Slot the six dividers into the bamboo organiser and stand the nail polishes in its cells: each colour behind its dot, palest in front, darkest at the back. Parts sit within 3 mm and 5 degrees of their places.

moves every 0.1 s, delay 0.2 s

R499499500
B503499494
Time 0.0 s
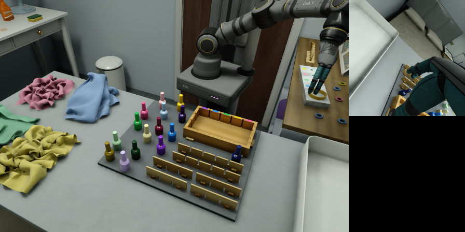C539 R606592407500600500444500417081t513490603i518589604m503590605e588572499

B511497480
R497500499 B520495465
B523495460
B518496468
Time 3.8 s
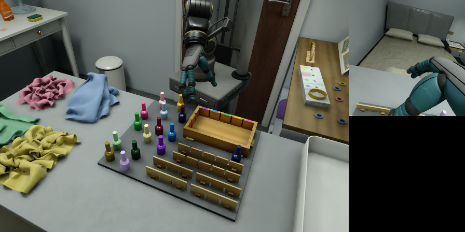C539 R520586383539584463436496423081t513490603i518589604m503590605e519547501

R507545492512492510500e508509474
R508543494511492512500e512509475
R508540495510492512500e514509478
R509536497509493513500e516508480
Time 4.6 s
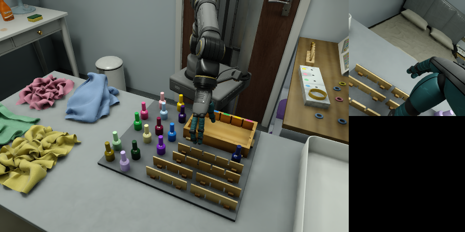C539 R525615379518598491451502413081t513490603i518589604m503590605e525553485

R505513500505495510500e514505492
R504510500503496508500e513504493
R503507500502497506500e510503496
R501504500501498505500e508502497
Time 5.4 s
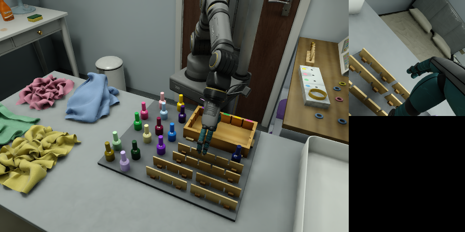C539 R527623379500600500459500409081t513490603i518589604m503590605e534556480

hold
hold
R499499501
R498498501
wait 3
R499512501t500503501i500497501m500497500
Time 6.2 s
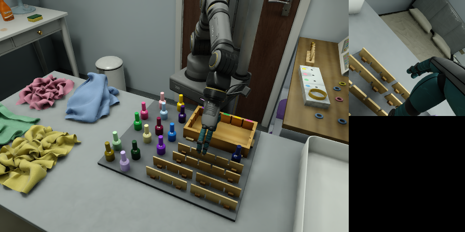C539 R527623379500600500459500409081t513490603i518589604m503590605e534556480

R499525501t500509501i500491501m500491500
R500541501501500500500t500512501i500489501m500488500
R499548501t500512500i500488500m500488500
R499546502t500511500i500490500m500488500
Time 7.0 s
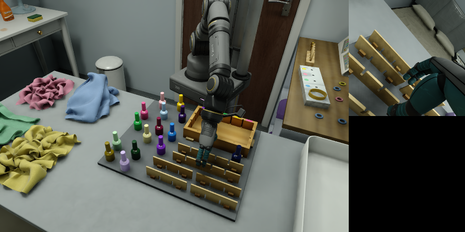C539 R527643380500600501459501409048t513509605i518569606m503569605e536560474

Rt500503500i500494500m500495500
R499499501t500503500i500496500m500496500
R499501501i500497499
R499510501i500497500m500498500
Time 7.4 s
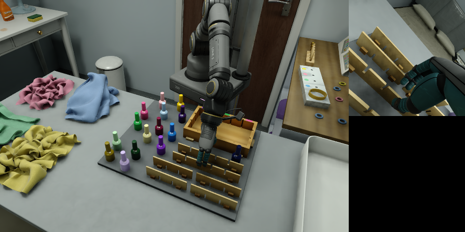C539 R527645379500600501459501409026t513519605i518558606m504558605e536561473

R499519501t500505500i500494500m500495500
R499523501t500506500i500496500m500495500
R499519500i500494500m500495500
R500512500t500505500i500494500m500494500
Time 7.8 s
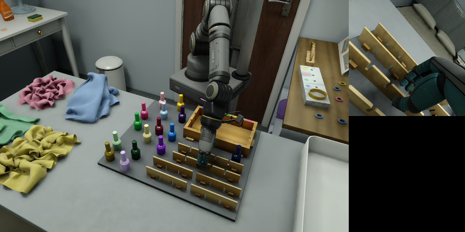C539 R527649380500600501459501409019t513522605i518554606m504554605e537562472

Rt500505500m500495500
R499501501t500505500i500494500m500494500
Rt500506500i500494500m500494500
Rt500506500m500494500
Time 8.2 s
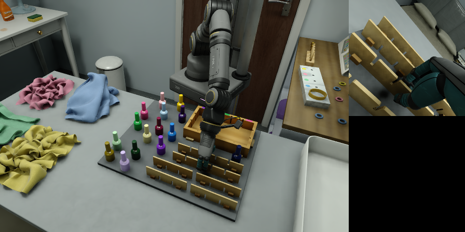C539 R527653379500600501459501409007t513528605i518547606m504548606e538564470

Rt500503499i500497499m500498499
Rt500505498i500495498
R500499501i500496498
R500493501i500497499
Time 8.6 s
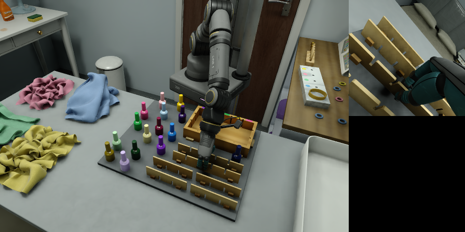C539 R527653380500600501459501409001t513531605i518544606m503545606e538564471

R500484501
R500470501
R499458501
R500451502499500500500
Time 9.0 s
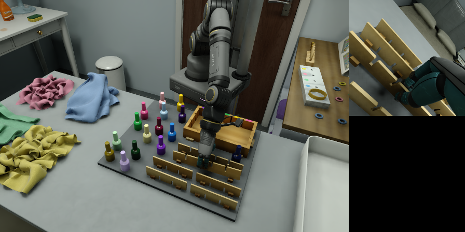C539 R527650380500600501459501409001t513530605i518542606m503544605e538563471

R502451506499500501500
R509459520497500502500
R515469536496500502500
R521481550494500502500
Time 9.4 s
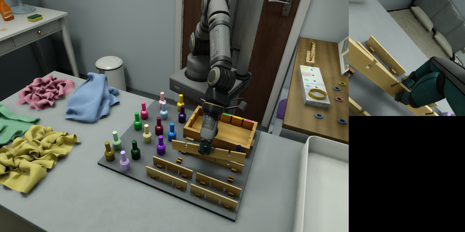C539 R528634381500600500459500409001t512530605i518542605m503545605e536558477

R523489556494500503500
R525496558494500503500
R525501559494500503500
R524506559494500503500t502506498i499500499m500498499
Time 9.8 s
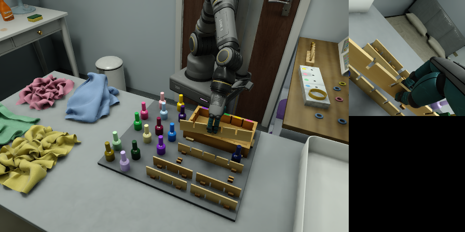C539 R535627397496600492459491409001t512530605i518542605m503545605e538549493

R524510558494500503500
R522515554495500503500
R520520547495500502500
R514524534496500502500
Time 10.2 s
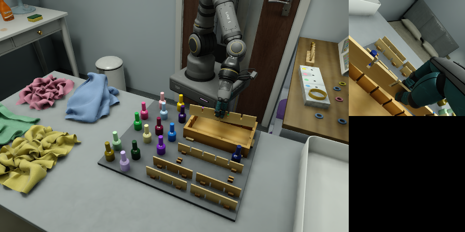C539 R543629417493599484460483410001t513530605i517542605m503544605e534544510

R508523520
R503516509
hold
R500502501
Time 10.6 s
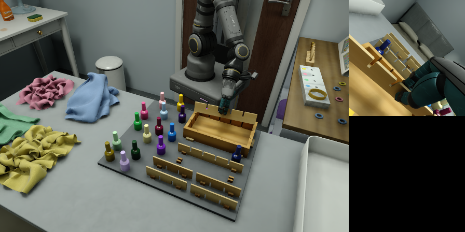C539 R548637428491597480460478411001t513530605i517542605m503544605e533544514

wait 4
R499500499
hold
hold
hold
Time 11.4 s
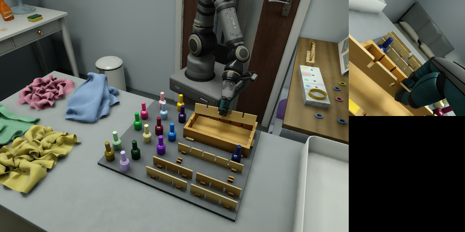C539 R548638429491598480460478411001t513530605i517542605m503544605e534544513

R498503498501505500500
R498506496503509501500
R498505496503509501500
hold
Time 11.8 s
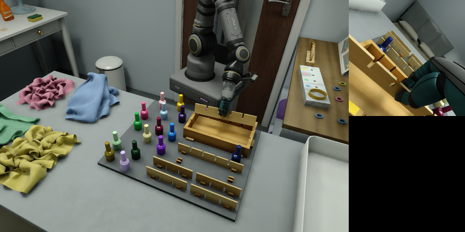C539 R548639428490598481458479412001t513530605i517542605m503544605e534544512

hold
R499500501
hold
hold
R499500500499499499500
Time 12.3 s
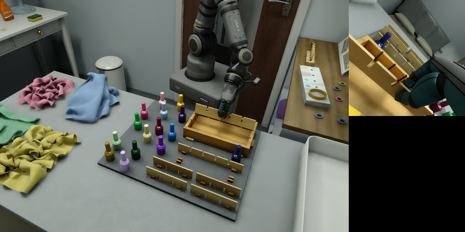C539 R547640428488598484452480414001t513530605i517542605m503544605e537544509

R499501501
R499502501
R499503501
R499503501
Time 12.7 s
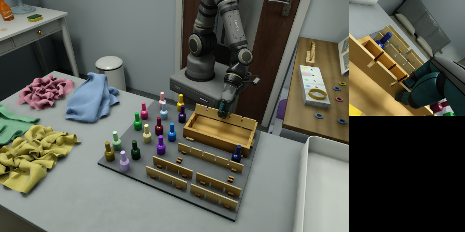C539 R548640428489598483453480414001t513530605i517542606m503544605e537544509

R500502501
R500501501
R499501501502500499500
R497501500506500497500
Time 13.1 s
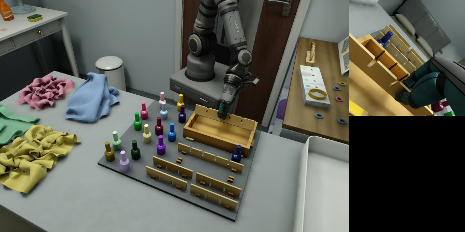C539 R548641428489598483453480414001t513530605i517543606m503544605e537544509

R495500498510500495500
R495500496512500495500
R495500494511500495500
R498501495507500496500
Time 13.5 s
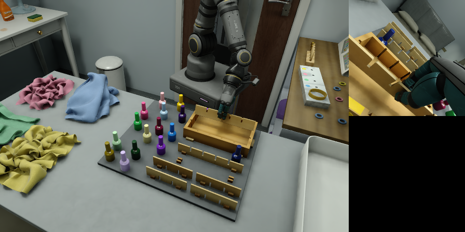C539 R547642428491599489453486413001t513530605i517543606m503544605e537544509

R501501496
R503501500
R503501502
R500501503
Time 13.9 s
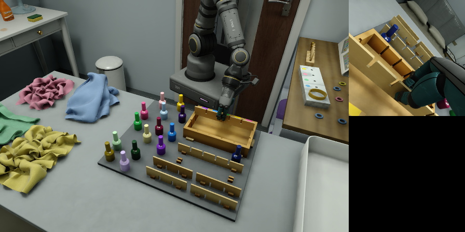C539 R547642427496600499452497412001t513530605i517543606m503544605e537545507

R498501502
R497502500
hold
R498501499
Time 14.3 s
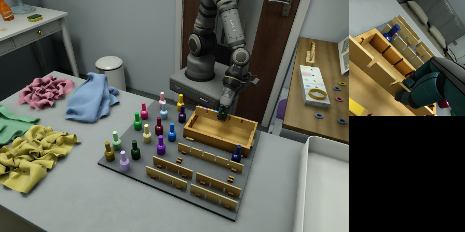C539 R548643428496600498452497412001t513530605i517543606m503544605e537545507

R499500499
hold
Rt500506498
hold
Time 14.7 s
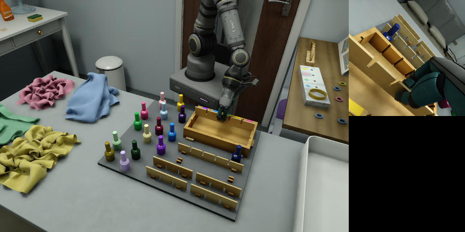C539 R547643427496600499452497412001t513530605i517543606m503544605e537545507

Rt500508498i500498499m500498499
R500501500499500500500t501511497i500496498m500496498
R501503500498500501500
R499506501t501512496
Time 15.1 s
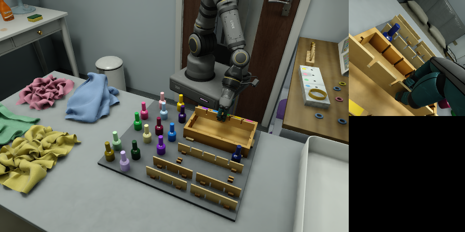C539 R547643427496600499452497412001t513530604i517543606m503544605e537545507

R497507501t501511496
R498508500
R500508499
R499508500
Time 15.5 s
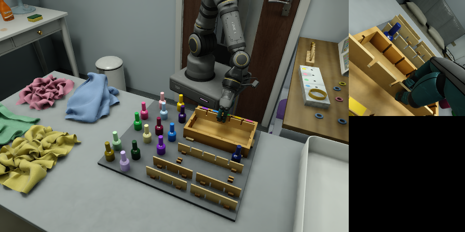C539 R547645427495600497452495412000t512531605i517542605m503544605e538545506

R498507501
R499507501
R501507499
R499506500
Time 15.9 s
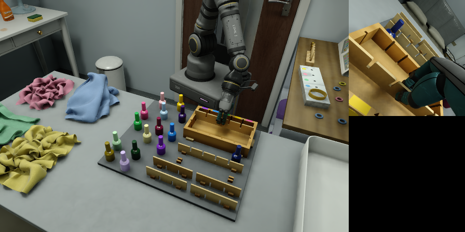C539 R547648427495600497452495412000t512530604i517542605m503544605e539545504

R498505501
R498504501
R500504500
hold
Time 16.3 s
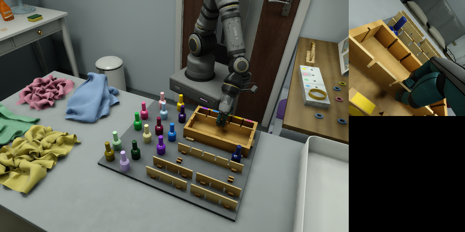C539 R547650427495600497452495412000t512530604i517542605m503544605e540546502

R499501500
hold
hold
hold
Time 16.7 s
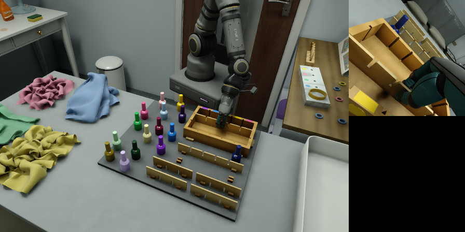C539 R547651427495600497452495412000t512530604i517542605m503544605e541546501

Rt501506498i500498499m500499499
R499499500t501500500i500501500m500499500
Rt500499500m500501500
R499498500t500499500i500502501m500502500
R499490500t500498500i500503501m500503500
R499479500t500498500i500504501m500503500
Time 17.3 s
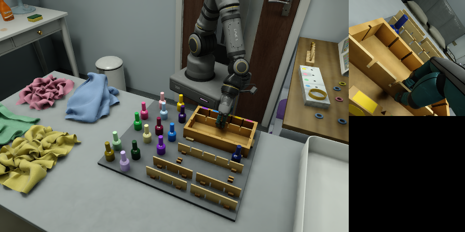C539 R547651427495600497452495412002t513529605i517542605m503544605e541546501

R498466498t500492500i500515501m500509501
R496460493500499499500i500514500m500510501
R489468476501498499500t500496500i500511499m500508500
R481482459501498498500i500504499
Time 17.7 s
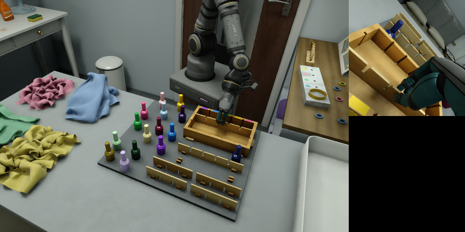C539 R547645427495600497452495412009t513526605i517547607m503548605e538545505

R475498445502497498500i500501499
R472508440502497498500
R471514439501497498500
R472517441501497498500
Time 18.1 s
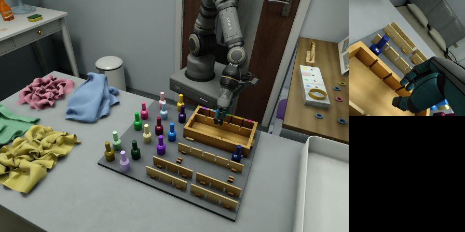C539 R543637415497600498454497411022t513521605i517557606m503556605e537545503

R476517450500497498500
R482514461
R489509477
R494504490500499500500
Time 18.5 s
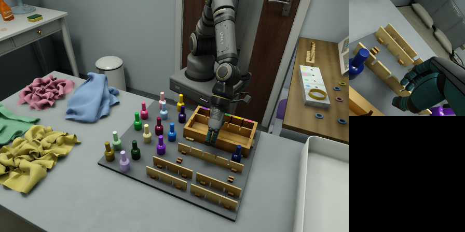C539 R534642395500600501457501410022t513522605i517557605m503556605e538552485

R498501498
hold
hold
hold
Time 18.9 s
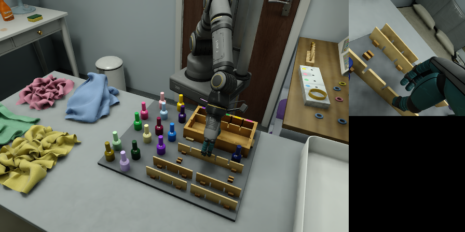C539 R531645389500600501459501409022t513522605i517557605m503556605e537556480

hold
R499510500t500506500i500496500m501496500
R500520501
R500524501t500506500i500495500m500495500
R500520501t500506500i500495500m500495500
R499511500t500506500i500495500m500496500
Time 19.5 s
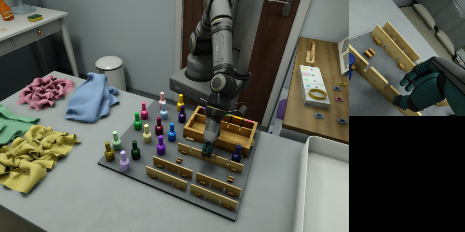C539 R531648389500600501459501409016t513525605i517554605m504554605e538557479

Rt500506500i500495500m500495500
R499501500t500506500i500495500m500495500
Rt500505499i500495500m500495500
Rt500501499i500494500m500500499
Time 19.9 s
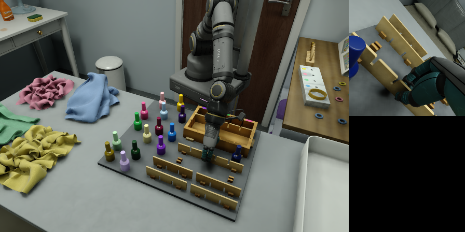C539 R531653389500600501459501409004t513532605i517549605m504549605e540559477

Rt500506498i500497499m500499499
Rt501507498i500498498
R499498500
R499492500
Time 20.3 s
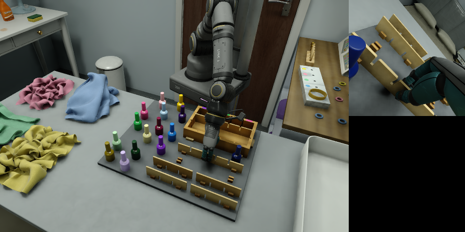C539 R531653389500600501459501409001t513532605i518546607m503547605e540559476

R499483500i500497498
R499468500
R499455501
R500447503499500500500
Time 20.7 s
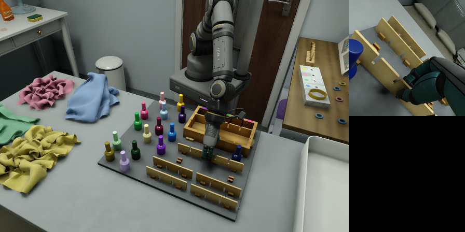C539 R532651389500600501459501409001t513534605i518547605m503547605e539558477

R502447508497500501500
R509457522495500502500
R515469538493500503500
R521486551491500504500
